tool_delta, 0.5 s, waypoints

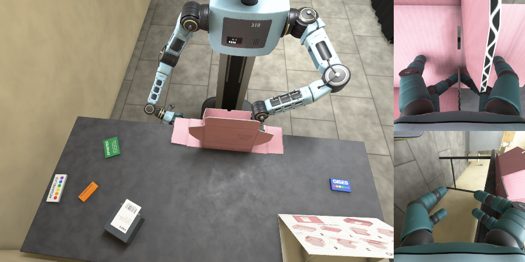R -97 1130 644, 88 37 -29, 35 -93 -12, 44, tips 18 -30 131, 19 30 114, -19 31 115, -19 -30 114. L 250 1041 514, -1 99 -10, 99 0 -11, 112, tips 18 67 130, 19 -67 131, -19 -6 125, -19 7 125. Base. Camera 1807, -2 88 47, 100 3 0

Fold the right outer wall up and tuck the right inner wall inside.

R505583508487500500499t500500500i500500500m500500500r500499500 L500502507499500500491t500499501i500505502m500515491r500485491 B500500500
